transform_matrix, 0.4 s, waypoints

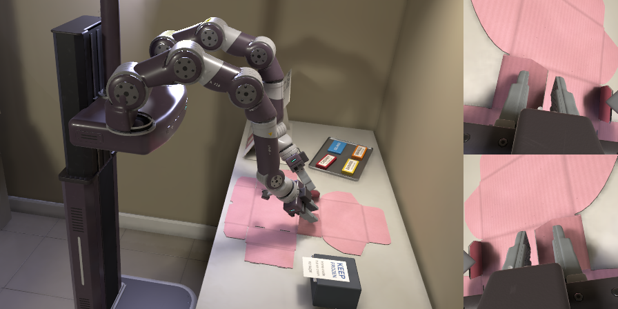R 591 -58 861, 65 33 -69, 1 -90 -43, 30. L 585 103 861, 64 -32 -69, 1 -90 43, 30. Base. Camera 443 -1275 1667, -9 88 -46, 99 14 8
right matrix: 0.763 0.013 0.646 0.591 -0.267 -0.904 0.333 -0.058 0.589 -0.426 -0.687 0.861; gripper: 0.030
left matrix: 0.765 0.010 0.644 0.585 0.281 -0.905 -0.320 0.103 0.580 0.425 -0.695 0.861; gripper: 0.030
base: 0.000 0.000 0.000

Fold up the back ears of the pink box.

right matrix: 0.763 0.014 0.646 0.591 -0.266 -0.904 0.334 -0.042 0.589 -0.427 -0.686 0.835
left matrix: 0.765 0.009 0.644 0.585 0.281 -0.905 -0.321 0.086 0.580 0.426 -0.694 0.835
